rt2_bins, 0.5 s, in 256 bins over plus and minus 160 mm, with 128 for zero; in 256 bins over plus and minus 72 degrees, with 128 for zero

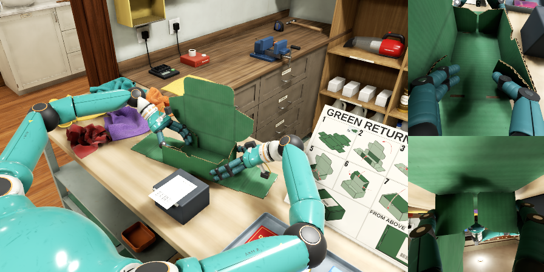R 625 -108 898, -2 85 -53, -100 -3 -1, 126, tips 0 -78 144, 12 76 145, -12 76 144. L 625 67 901, 0 -78 -62, -100 0 -1, 59, tips 0 39 145, 12 -37 146, -12 -38 146. Base. Camera -128 -489 1555, 71 44 -55, 51 -86 -2

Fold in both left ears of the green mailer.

0 128 128 128 128 128 128 6 128 129 128 128 126 128 128 125 129 128 130 128 128 128 128 149 128 121 127 128 135 128 128 135 128 128 128 128
